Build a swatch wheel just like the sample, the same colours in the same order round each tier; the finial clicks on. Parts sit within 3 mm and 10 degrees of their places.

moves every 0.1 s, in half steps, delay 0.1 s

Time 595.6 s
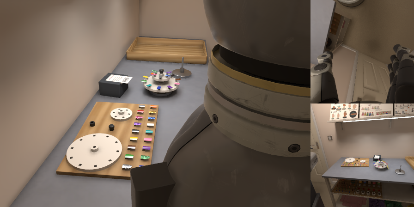C530 R515560272500600500528500404152t500408676i530590678m500590678r470590678e588444320

hold
R500504500
R500516500e500516500
R500530500e500532500
R500542500e500540500
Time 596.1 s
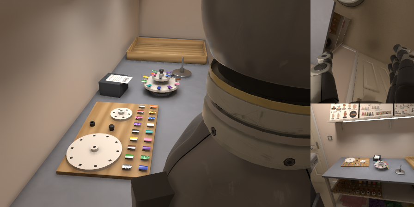C530 R515564272500600500528500404152t500408676i530590678m500590678r470590678e588447320

R500550500e496544497
R501548502e497542499
R500540500e500538500
R500534500e501536502
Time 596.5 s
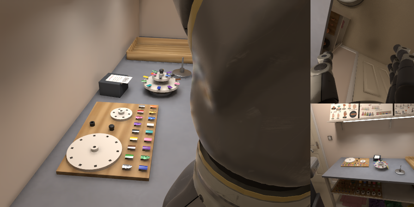C530 R515574272500600500528500404152t500408676i530590678m500590678r470590678e587457319

R501538502e500538500
R500536500e502538499
R500536500e502538499
R500536500e501538502
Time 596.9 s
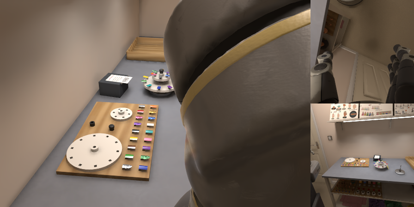C530 R515583272500600500528500404152t500408676i530590678m500590678r470590678e588465319

R500532500e502538503
R500522500e504530503
hold
hold
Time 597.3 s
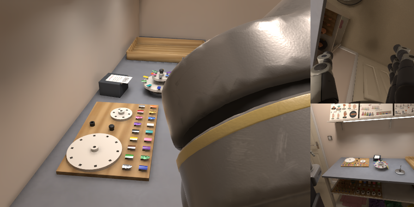C530 R515588272500600500528500404152t500408676i530590678m500590678r470590678e588471320

hold
hold
hold
B500500499
B498500495
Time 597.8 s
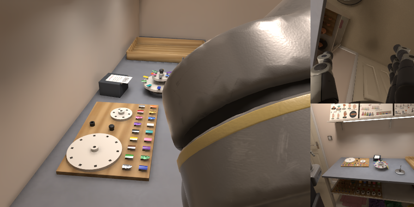C530 R515588272500600500528500404152t500408676i530590678m500590678r470590678e588471320

B496500487
B494500478
R499498503 B492500471
R498500504 B489500463
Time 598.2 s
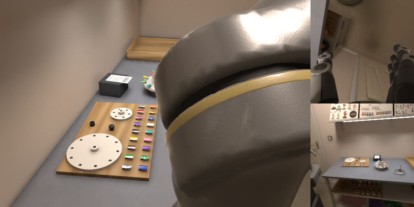C530 R514588278500600500524500403152t500408676i530590678m500590678r470590678e588471322

B487501456
B485501449
B483501445
B482501439
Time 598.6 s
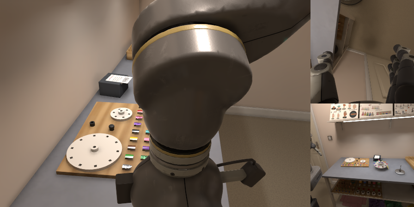C530 R507588302500600500509500400152t500408676i530590678m500590678r470590678e588471336

R501498501 B480501434
B479501429
B478502425
B477502422
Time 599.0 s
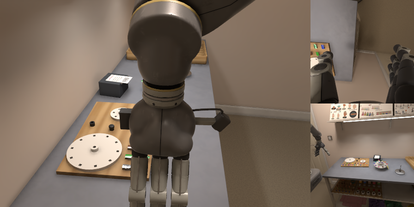C530 R506588331500600500491500400152t500408676i530590678m500590678r470590678e591471348

B477502423
R500500500 B476502422
B476502421
R502500501 B476502421
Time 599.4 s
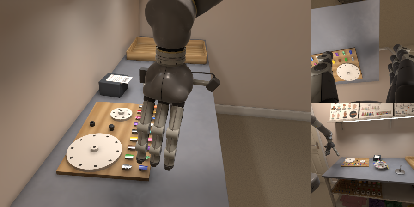C530 R511588369500600500467500406152t500408676i530590678m500590678r470590678e598471365

B477502421
B478502424
B478502427
B479502431
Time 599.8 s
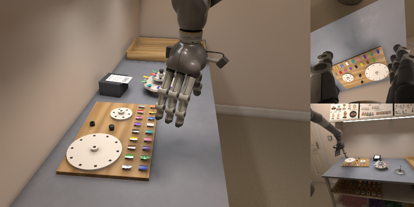C530 R526588406500600500445500417152t500408676i530590678m500590678r470590678e609471380

B481502436
B482501441
B484501446
R500500496 B486501451
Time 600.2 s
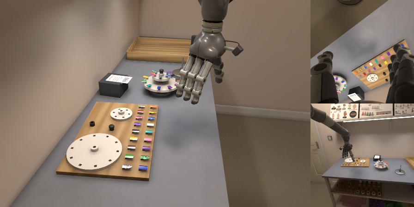C530 R547588434500600500428500431152t500408676i530590678m500590678r470590678e624471392

B488501457
R498500500 B489501464
B492501472
R500500498 B494501480
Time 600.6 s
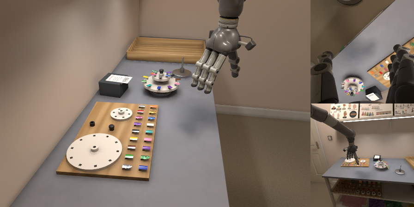C530 R562588447500600500419500441152t500408676i530590678m500590678r470590678e631471396

B497501488
R498500498
R498500498 B506501500
B517501503
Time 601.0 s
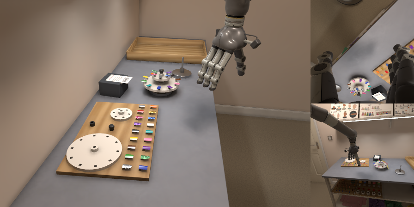C530 R565587450500600500418500443152t500408676i530590678m500590678r470590678e633471396

B528501503
B537500502
B546500504
B553501509
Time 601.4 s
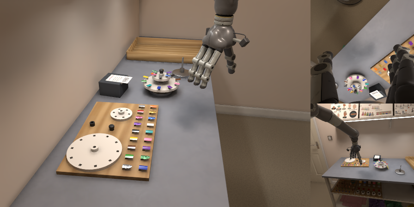C530 R556588456500600500419500441152t500408676i530590678m500590678r470590678e625471404

B559501511
B562500511
B564500512
B564500514
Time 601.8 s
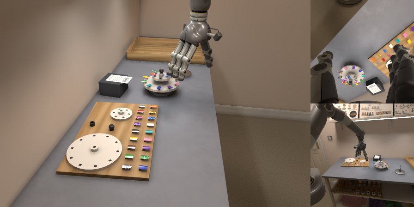C530 R537588471500600500421500438152t500408676i530590678m500590678r470590678e608471422

B563500513
B560500513
B555500513
B548500512
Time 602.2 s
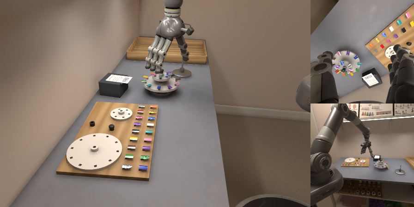C530 R513588489500600500424500435152t500408676i530590678m500590678r470590678e584471444

B539500510
B529500508
B519500505
B509500502
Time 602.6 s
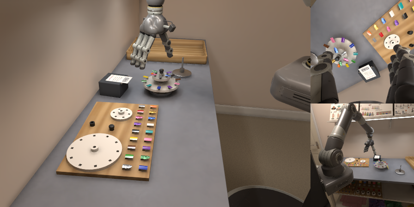C530 R500588497500600500426500433152t500408676i530590678m500590678r470590678e574471453

hold
hold
hold
hold
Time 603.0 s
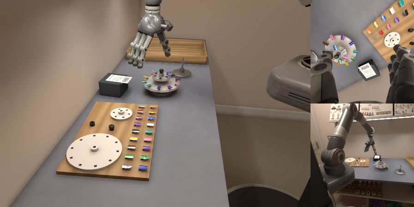C530 R499588498500600500426500433152t500408676i530590678m500590678r470590678e574471453

hold
hold
Rt500499499i500501499m500501499r500501499
Rt500493496i500507496m500507496r500507496
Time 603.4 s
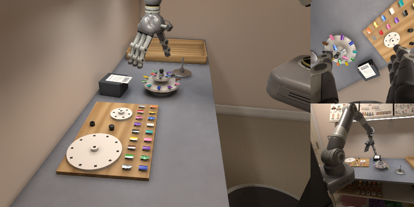C530 R499588497500600500426500432152t500408676i530590678m500590678r470590678e574471453

Rt500483489i500517490m500517490r500517490
Rt500477483i500524485m500524485r500524485
Rt500479484i500522486m500522486r500522486
Rt500486488
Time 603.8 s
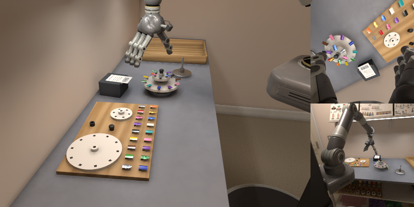C530 R499588497500600500426500432152t500388663i530613665m500613665r470613665e574471453

Rt500492493i500506495m500506495r500506495
hold
R500500502
R498502494t500504504i500495503m500495503r500495503
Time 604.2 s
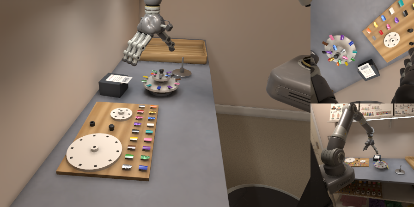C530 R499588497500600500426500432152t500381656i530618660m500618660r470618660e574471453

R487508473500498500500i500494503m500494503r500494503
R471516445i500494503m500494503r500494503
R454524418500496500500t500501501i500500499m500500499r500500499
R443530401500494500500t500505504i500498501m500498501r500498501
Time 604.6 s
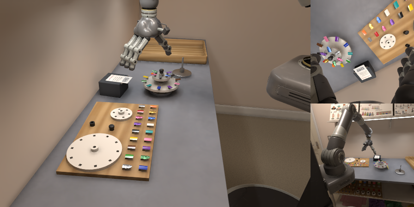C530 R493591486500600500428500431152t500385660i530612663m500612663r470612663e570473449

R441532395500494500500t500501501i500499501m500499501r500499501
R441532391500494500500t500506504i500496502m500496502r500496502
R441532389500492502500t500501501i500499501m500499501r500499501
R441532391500492502500e462536450
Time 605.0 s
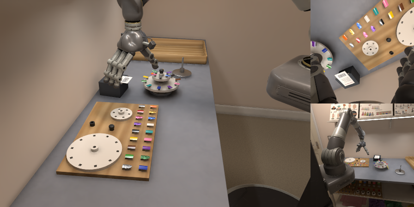C530 R481597465501600500431501428152t500388662i530610665m500610665r470610665e564478443

R441532393500494502500
R441532391500494502500
R441532391500494500500
R441534391498494500500
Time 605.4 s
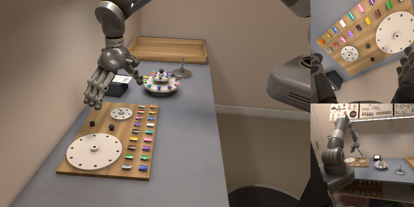C530 R466606438501600501435501424152t500387662i530610665m500610665r470610665e553491429

R441536391498492502500
R443542397500494502500
R447556406500494502500
R458568426
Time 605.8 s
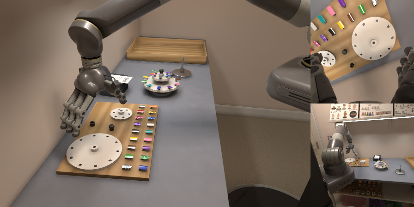C530 R453616414501600501438501421152t500387662i530610665m500610665r470610665e544509419

R478564461498498502500
R491548488
R498522500
hold
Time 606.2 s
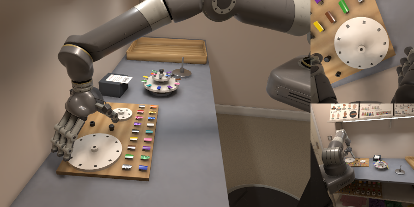C530 R450626409501600500439500421152t500387662i530610665m500610665r470610665e541520417

hold
hold
hold
R504518500
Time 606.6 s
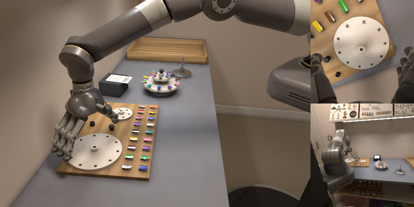C530 R450626409500600500439500421152t500387662i530610665m500610665r470610665e541519417

R508536498
R510546498
R510546498
R508540498
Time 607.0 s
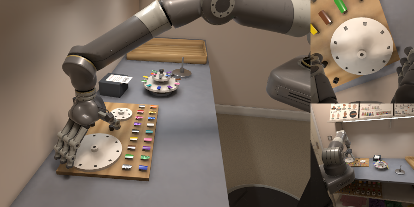C530 R452636408500600500439500421152t500387662i530610665m500610665r470610665e540523417

R502526500500498502500
R500514500
hold
hold
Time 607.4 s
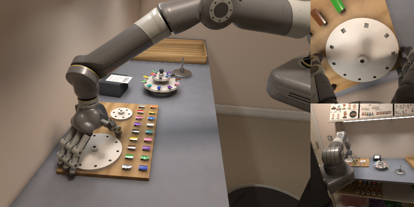C530 R452639408500600500440500420152t500387662i530610665m500610665r470610665e540525417

Rt500505504i500496504m500496504r500496504
Rt500512509i500488509m500488509r500488509
Rt500512509i500487509m500487509r500487509
Rt500503502i500497502m500497502r500497502
Rt500508504i500495502m500495502r500495502
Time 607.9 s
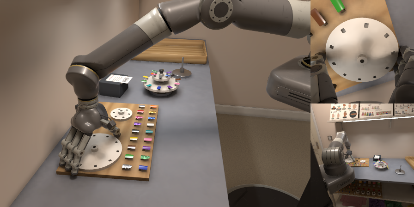C530 R452639408499600500440499420152t500396669i530600672m500601672r470601672e540524417

Rt500512506i500493503m500492503r500494503
Rt500515507i500491504m500490505r500491504
hold
Rt500513506i500495502m500490505r500495502
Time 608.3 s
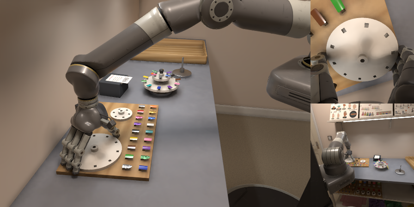C530 R452639408499600500440500420152t500399670i530598673m500601672r470597674e540524417

Rm500489505
hold
R502502500
R502496500
R500486500
R502466504
R505448512
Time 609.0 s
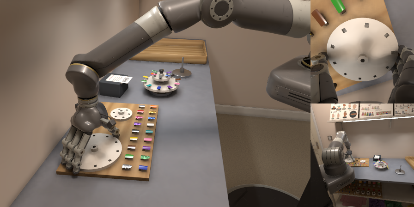C530 R453637408500600500440500420152t500399671i530598673m500601672r470597674e541521417

R516434539m500488506r500496502e516436509
R531434571e523418525
R541446594
R547464608
